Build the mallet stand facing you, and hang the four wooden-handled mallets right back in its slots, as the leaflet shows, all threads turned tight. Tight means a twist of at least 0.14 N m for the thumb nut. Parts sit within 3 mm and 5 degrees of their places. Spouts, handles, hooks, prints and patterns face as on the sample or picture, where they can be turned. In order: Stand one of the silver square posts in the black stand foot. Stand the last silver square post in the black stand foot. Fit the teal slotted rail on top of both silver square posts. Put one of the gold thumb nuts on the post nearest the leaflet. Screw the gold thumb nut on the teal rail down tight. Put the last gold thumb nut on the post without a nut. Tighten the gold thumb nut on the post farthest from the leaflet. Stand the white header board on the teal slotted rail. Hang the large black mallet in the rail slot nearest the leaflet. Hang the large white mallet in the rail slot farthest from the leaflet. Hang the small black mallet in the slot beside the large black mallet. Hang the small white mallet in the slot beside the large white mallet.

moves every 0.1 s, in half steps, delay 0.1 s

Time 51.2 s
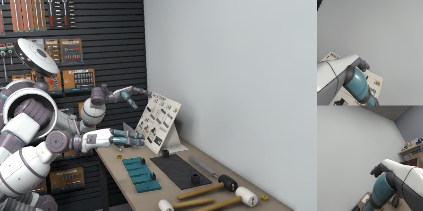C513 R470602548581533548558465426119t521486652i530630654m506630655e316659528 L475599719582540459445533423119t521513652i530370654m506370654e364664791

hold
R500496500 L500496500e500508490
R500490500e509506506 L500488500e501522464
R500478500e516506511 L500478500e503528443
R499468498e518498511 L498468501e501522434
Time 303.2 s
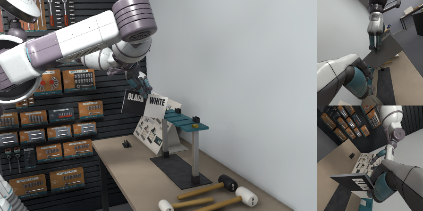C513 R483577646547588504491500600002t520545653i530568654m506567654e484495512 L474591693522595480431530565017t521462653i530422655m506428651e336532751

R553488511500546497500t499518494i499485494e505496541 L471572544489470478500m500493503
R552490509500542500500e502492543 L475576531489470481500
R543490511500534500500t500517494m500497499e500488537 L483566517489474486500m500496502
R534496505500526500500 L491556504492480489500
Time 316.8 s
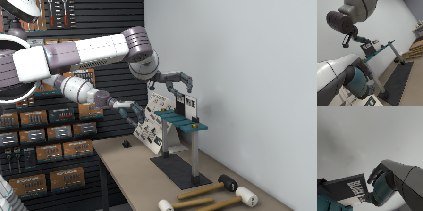C513 R530575655542554428588456518029t521533653i530582654m506583654e478512582 L469625698554582482421557525020t522462653i530422655m506422655e317558747

R503466458500488507500
R506478458500490507500
R505488469500492507500
R502496486
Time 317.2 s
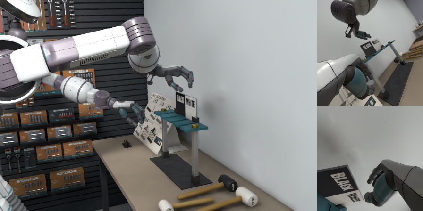C513 R531569647545557431588459524029t521533653i530583654m506583654e482507571 L469625698554582482421557525020t522462653i530422655m506422655e317558747

hold
hold
hold
hold
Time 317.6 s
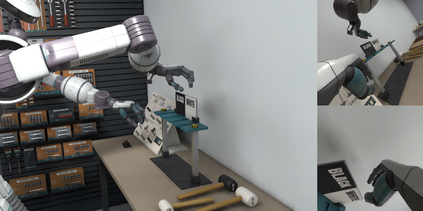C513 R531568647545557432588461526029t521533653i530583654m506583654e482506570 L469625698554582482421557524020t522462653i530422655m506422655e317558747

Rt501499500i500503501m500499500
Rt500489502i498514503m500491495
Rt500473502i496528502m501477473
Rt500462500i494539498m502475455
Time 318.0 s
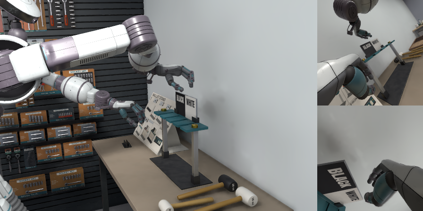C513 R531568646545557432588461525036t521528654i529591657m506578651e482506570 L469625698554582482421557525020t522462653i530422655m506422655e317558747

Rt501464497i494530497m501484451
Ri497519496m501494470
Rt500489497i497508498m501497486
Rm500499493
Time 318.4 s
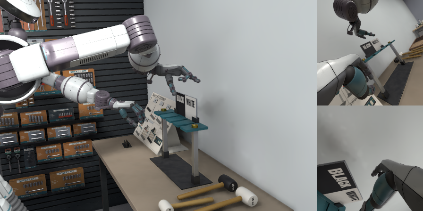C513 R531568647545557432588461525082t522488653i523627654m508555599e482506570 L469625698554582482421557525020t522462653i530422655m506422655e317558747

hold
hold
Rm500500499
hold
hold
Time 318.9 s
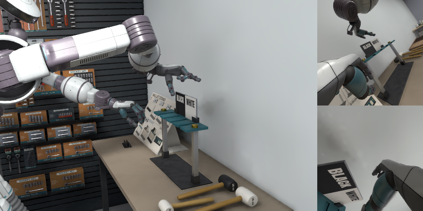C513 R531568646545557432588461525086t521486652i521630653m508555593e482506570 L469625698554582482421557525020t522462653i530422655m506422655e317558747

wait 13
R504502489500496500500t500505502i500494502
R511506477500492503500t500510502i500489502
R524512455499486508500e515486436
R532518436500480513500i500494500e519482409
R544522418501474514500t500504500i500498500e521480377
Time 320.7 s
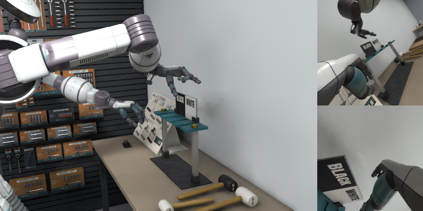C513 R533569643548558434588463530072t522494654i521619655m508555593e484505564 L469625698554582482421557524020t522462653i530422655m506422655e317558747

R549530409500468517500e521492360
R553530411500466520500t500506501i500492501m500500498e514494350
R553534416501464522500t500499500i500499500m500500499e506500354
R551534425501464522500t500502500i500498500e499504364
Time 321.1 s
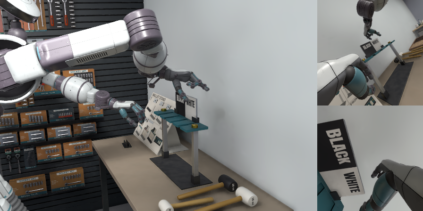C513 R544576624554564445582474551064t522500654i521614655m508555592e487502531 L469625698554582482421557525020t522462653i530422655m506422655e317558746

R550536430501464519500t500509501i501492501m500500498e494510370
R550540436501464519500t500500499i500502499m500500501e489512384
R550540440501466519500i500504499e486516394
R549542449500464520500e485520409
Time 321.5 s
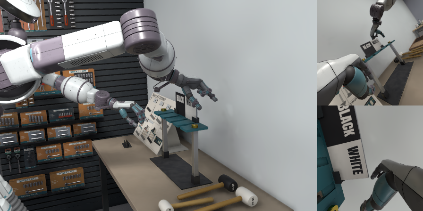C513 R553583613557570457572483567057t522505654i522610656m508555591e486504513 L469625698554582482421557525020t522462653i530422655m506422655e317558747

R547548453501464522500e486522424
R546550458501464522500t500499500e485514436
R544554462503464520500e488514450
R541556467501464519500e491518462
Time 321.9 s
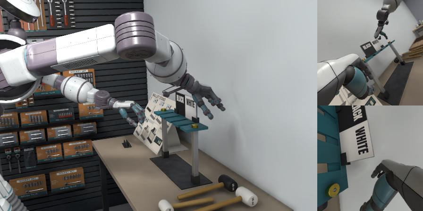C513 R563593603555578471553493584066t521499653i522617654m508555593e483508496 L469625698554582482421557525020t522462653i530422655m506422655e317558746

R539556471501464519500e496530471
R534558475500466520500e500534483
R531558477501468519500e504538492
R527558483502470516500e505542496
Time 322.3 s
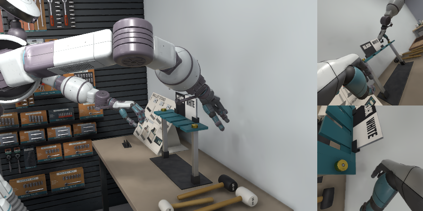C513 R569603598551584483535499594066t521499653i522617654m508555593e482512492 L469625698554582482421557525020t522462653i530422655m506422655e317558746

R521560485501474514500e507544502
R517554490501474514500e506562501
R513562490501472514500e505592496
R509574486500470517500e502610499
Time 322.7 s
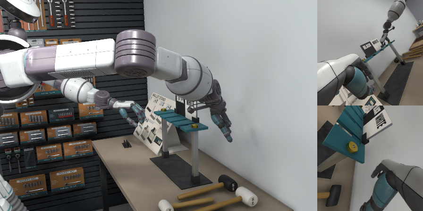C513 R573616595543590493514501599066t521499653i522617654m508555593e484526492 L469625698554582482421557525020t522462653i530422655m506422655e317558747

R505584484500468517500e502610509
R501588484502466516500e500602520
R494598485502468516500e499594528
R489594486501470514500e498580534
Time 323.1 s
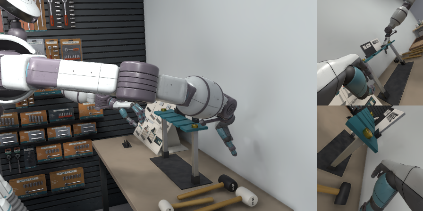C513 R573634592533595502492501600066t521499653i522617654m508555593e484547495 L469625698554582482421557525020t522462653i530422655m506422655e317558747

R492580489500478510500e498562534
R491570492499486506500
R496550495500494503500
R499536498
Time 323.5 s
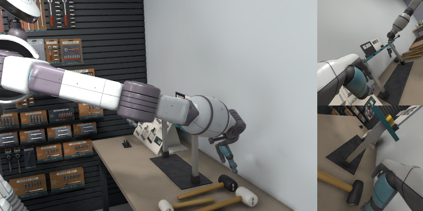C513 R572649590526596506478500598066t521499653i522617654m508555593e483558501 L469625698554582482421557525020t522462653i530422655m506422655e317558747

R502522499
R501514502
R500510500
hold
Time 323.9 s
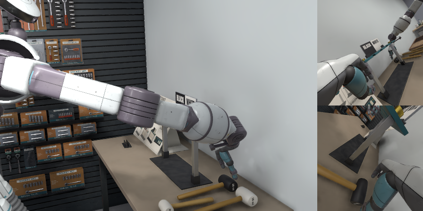C513 R572653590525597506478500598066t521499653i522617654m508555593e483560502 L469625698554582482421557525020t522462653i530422655m506422655e317558747

R500500500
hold
hold
R500506500
R500516500500498500500
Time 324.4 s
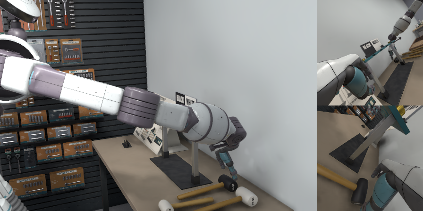C513 R572654590526596506478500598066t521499653i522617654m508555593e483560502 L469625698554582482421557525020t522462653i530422655m506422655e317558747

R500530500
R500540500
R500540500e499518516
R498534501
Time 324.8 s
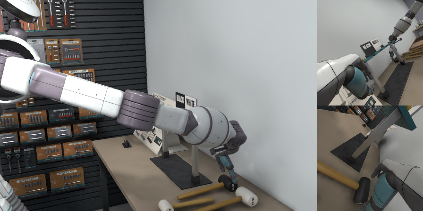C513 R572660590525597506477500597066t521499653i522617654m508555593e483565505 L469625698554582482421557525020t522462653i530422655m506422655e317558747

R501520502499500498500
R500512500
hold
hold
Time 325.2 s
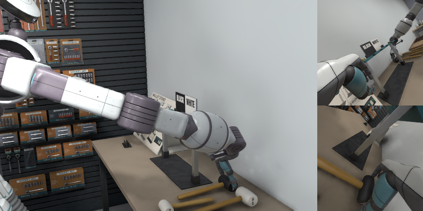C513 R572664590526596506477500597066t521499653i522617654m508555593e483566506 L469625698554582482421557525020t522462653i530422655m506422655e317558747

Rt500502500i500497500
Rt500506500i500493500
hold
Rt500505500i500493500
Rt500505500i500493500
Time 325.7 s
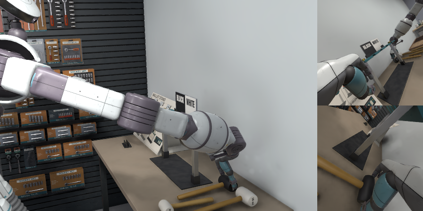C513 R572664590526596506477500597058t522504653i522611654m508555593e483566506 L469625698554582482421557525020t522462653i530422655m506422655e317558747

Rt500505500i500499500
Rt500505501i500493501
Rt500517500i501482500m500500497
Rt501528498i503469498m500499496
Rt501532497i503466497
Rt502532497i503466496m500500496
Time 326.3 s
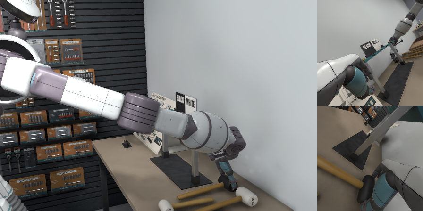C513 R572664590526596506477500597053t521507653i522608655m508554590e483566506 L469625698554582482421557525020t522462653i530422655m506422655e317558747

Rm501500496
Rm501500496
R500500500m500500496
hold
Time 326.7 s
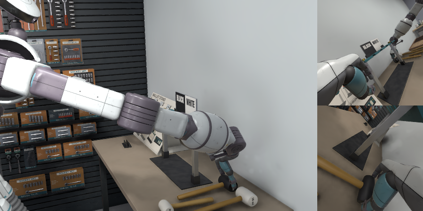C513 R572664590526596506477500597053t521508653i521608655m509554585e483566506 L469625698554582482421557525020t522462653i530422655m506422655e317558747

Rm500500496
R500498500
R500492500m500500497
R502478499m500501498
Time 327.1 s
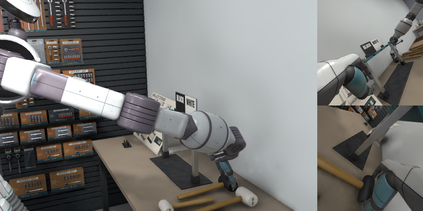C513 R572664590526596506477500597053t521507653i521608654m509554581e483566506 L469625698554582482421557525020t522462653i530422655m506422655e317558747

R502458499
R497434500
R488410497501502494500e504444452
R476408488499504488500e495432426
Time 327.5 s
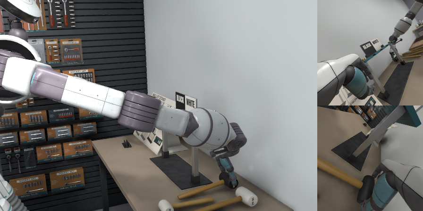C513 R572656590526596506477500597054t523507654i521608655m509555580e483560501 L469625698554582482421557525020t522462653i530422655m506422655e317558747

R461412477500506480500e487424405
R443428467499508476500e474424395
R431438464499508468500e469414394
R431446467499508468500t499532496m500501499e470416415
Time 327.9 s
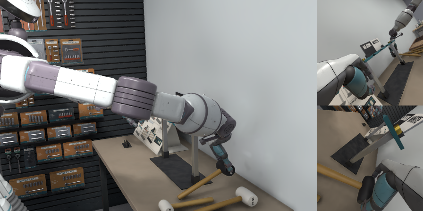C513 R564641585541591503483505598054t523507654i521607654m509555580e478544481 L469625698554582482421557525020t522462653i530422655m506422655e317558746

R438462476499506476500e478428444
R452466486500506483500e485440466
R460474490499504486500e483472467
R459478488499504486500e472512456
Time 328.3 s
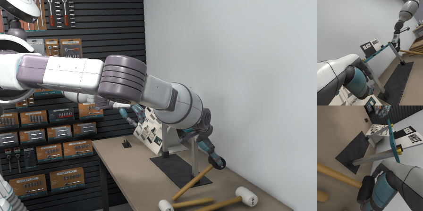C513 R555634581555583501488507599054t523507653i521608654m509556579e475533473 L469625698554582482421557525020t522462653i530422655m506422655e317558747

R453472487501506482500e459546441
R448468486501508477500
R445466486499508476500t497532497i504467496
R437464489500508473500
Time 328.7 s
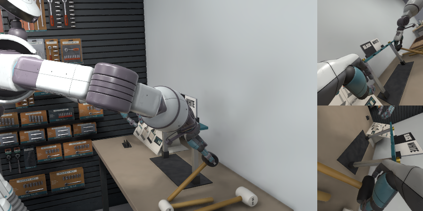C513 R547630579565576498493508599054t524507653i521608654m509556579e468540462 L469625698554582482421557525020t522462653i530422655m506422655e317558746

R425460493499508468500
R415460496498510464500
R411458501500512460500
R410460507500512460500
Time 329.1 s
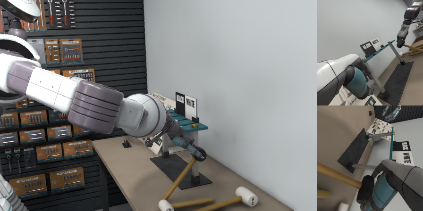C513 R531622577581558492502510599054t523507653i523607655m509556579e457551451 L469625698554582482421557525020t522462653i530422655m506422655e317558746

R409464515500512460500e492546506
R413468524499512458500e508550524
R417474532500514460500e518562541
R421476538500514460500e524574559
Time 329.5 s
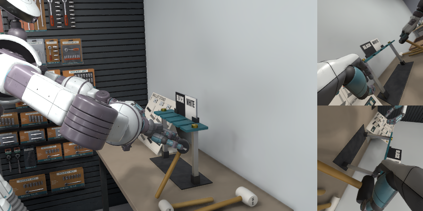C513 R517615579591538486512507599054t523507653i523607655m509556579e456558452 L469625698554582482421557525020t522462653i530422655m506422655e317558747

R423480544500514460500e527582577
R426484552497514460500e528592591
R434488559497514460500e527596604
R440492564497516460500e524596617
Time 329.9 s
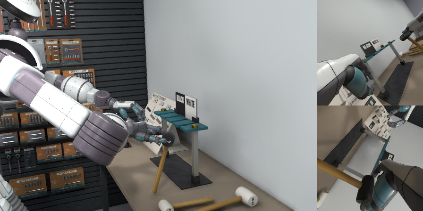C513 R500610588597510476524501597054t524507653i523607655m509556579e462578469 L469625698554582482421557525020t522462653i530422655m506422655e317558747

R447496569499516458500e519592623
R450496574499516458500e512584628
R456500575499516461500e502582623
R462502570499514466500e483582602
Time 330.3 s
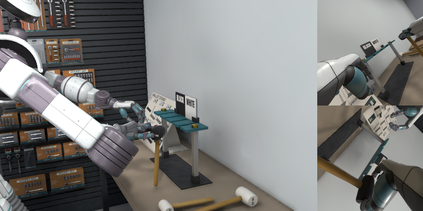C513 R490608601593485466534493594054t524507653i523607655m509556579e464595493 L469625698554582482421557525020t522462653i530422655m506422655e317558747

R471508559499510471500e469578575
R480516540497506480500e461568544
R491522522498504487500e465548521
R496524508e479526508
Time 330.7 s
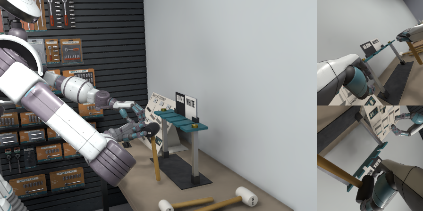C513 R485610611586470459539487591054t524507653i523607655m509556579e457609504 L469625698554582482421557524020t522462653i530422655m506422655e317558747

R498524501e490510503
R500520500e496504501
R500512500e496502501
R500506500e498500501
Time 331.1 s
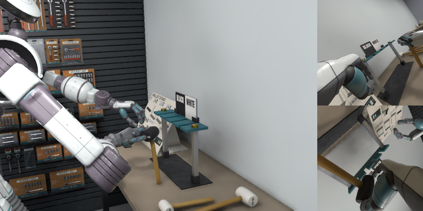C513 R485615612585468459539486591054t523507653i523607655m509556579e456611505 L469625698554582482421557525020t522462653i530422655m506422655e317558747

Re498500501
hold
hold
R502502499499500498500
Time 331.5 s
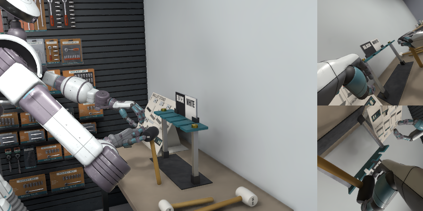C513 R484615612585468459539486591054t521507653i522607654m509556579e455611505 L469625698554582482421557525020t522462653i530422655m506422655e317558746

hold
hold
hold
R502498499501500504500t501526498i503474498
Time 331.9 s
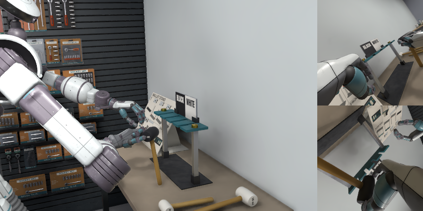C513 R484616612585468459539486591054t520507653i522607654m509556579e455611504 L469625698554582482421557525020t522462653i530422655m506422655e317558746

R500496500504498512500t501519499i502481499
R499494498508496521500t500515500i501484500
R499492498511496529500t500512500i500487500
R499490498515496534500t501510500i500489500e499498488
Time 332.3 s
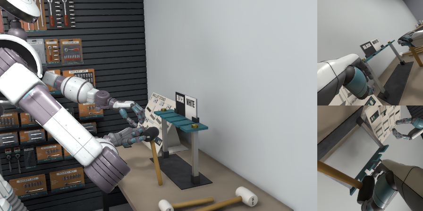C513 R484615612589478459538487591055t520506653i522607655m509556579e455611503 L469625698554582482421557525020t522462653i530422655m506422655e317558746

R500490500517494537500t501509500i501491500e502494489
R500490500516494538500t501508500i500492500e501492484
R500488497516494538500i500493500e500492483
R500490497516494538500t501507500e501492482
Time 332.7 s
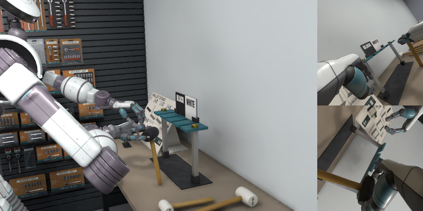C513 R484615612592505462539487591056t520506653i522608654m509556579e455610500 L469625698554582482421557525020t522462653i530422655m506422655e317558746

R500490497516494538500i500494500m500499501e503490480
R502490499516494538500t501506501m500499502e502488479
R503490498517494540500e502486476
R503490498517494540500m500500502e504484475
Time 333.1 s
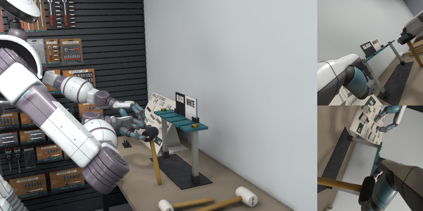C513 R484614612588533467539487591056t520505653i521608654m509555580e455608496 L469625698554582482421557525020t522462653i530422655m506422655e317558747

R505490496517496537500e505482474
R505492496517496537500e504480472
R506492498516494538500t501506500m500500501e503478468
R506492495516494538500i500495500e504476465
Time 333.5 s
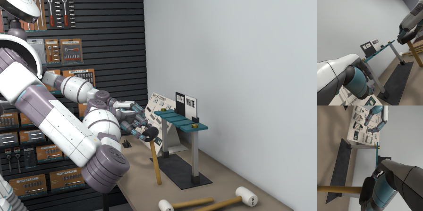C513 R484614612579556475539486591056t520505653i521608654m509555581e456605492 L469625698554582482421557525020t522462653i530422655m506422655e317558747

R509492496516494538500e503474463
R508494497516494538500e503476463
R508494497517494540500e501474462
R509494496517496540500e502476459
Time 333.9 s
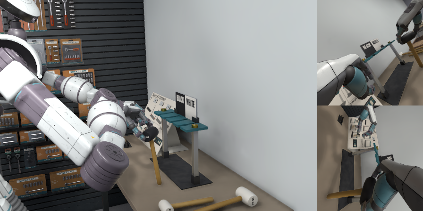C513 R484613612560579486538487591056t521505653i521608654m509555582e457599484 L469625698554582482421557525020t522462653i530422655m506422655e317558746

R511494494517496537500e499472458
R511496494517494537500e497472460
R511496494516494538500e496474461
R511498494517494540500e494476465
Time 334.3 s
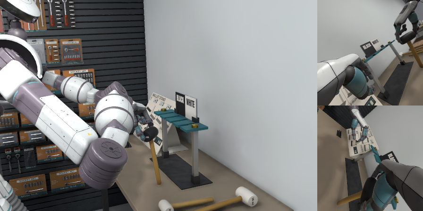C513 R485613611538593498539486591056t522505653i521608654m509555582e456594477 L469625698554582482421557525020t522462653i530422655m506422655e317558747

R512498496517494540500e493478468
R512500496517494540500e495480469
R512500496516496538500e494484475
R512502496515496536500e493488478
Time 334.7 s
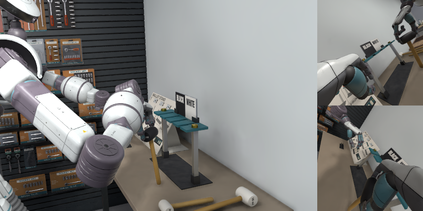C513 R485612611511599510539487591056t522505653i521608654m509555582e455590471 L469625698554582482421557525020t522462653i530422655m506422655e317558746

R510502497515496534500e493492480
R508502497513496528500e495496486
R506502498509498518500e496500491
hold
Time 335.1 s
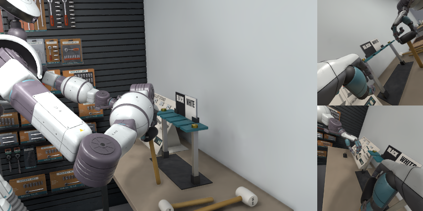C513 R486612611490598519539486591056t522505653i521608654m509555582e454589469 L469625698554582482421557525020t522462653i530422655m506422655e317558747

hold
R502500499
hold
hold
hold
